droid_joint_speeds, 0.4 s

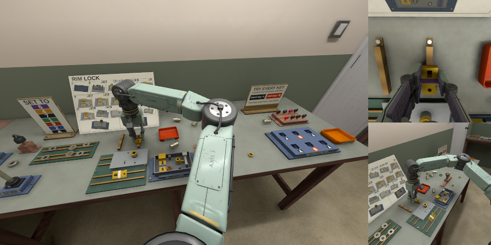R joints 34 104 -87 93 -75 92 -120, 744 132 31, 0 0 -100, 0 -100 0, 27. Torso joints 547. Base. Camera 241 -14 490, 78 -13 -61, -16 -99 0

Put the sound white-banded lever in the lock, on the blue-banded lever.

[0.00, 0.00, 0.00, 0.00, 0.00, 0.00, 0.00, 0.65, 0.000, 0.000, 0.000, 0.000]
